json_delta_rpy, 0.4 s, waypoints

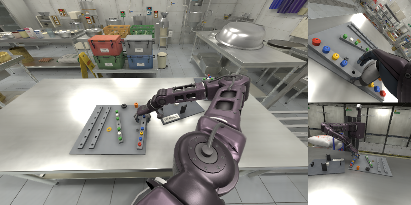R 368 -308 49, 3 2 -100, 83 56 4, 44, tips 13 11 105, 20 67 105, 5 68 105, -9 34 56, -18 33 50. Base. Head -52 44. Camera 100 -68 537, 44 -57 -70, -79 -61 0

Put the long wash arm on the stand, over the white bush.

{"arm": {"position": {"x": 0.6, "y": -0.3, "z": -24.5}, "rotation": {"roll": 0.0, "pitch": 0.1, "yaw": -0.1}, "grip": 0.55, "thumb": {"thumb_x": 0.0, "thumb_y": -0.5, "thumb_z": 0.0}, "index": {"index_x": 0.0, "index_y": -0.2, "index_z": 0.0}, "middle": {"middle_x": 0.0, "middle_y": 0.3, "middle_z": 0.0}, "ring": {"ring_x": 0.0, "ring_y": 0.1, "ring_z": -0.5}, "little": {"little_x": 0.2, "little_y": -0.1, "little_z": 0.0}}, "base": {"forward": 0.0, "left": -0.1, "turn_left": 0.0}}
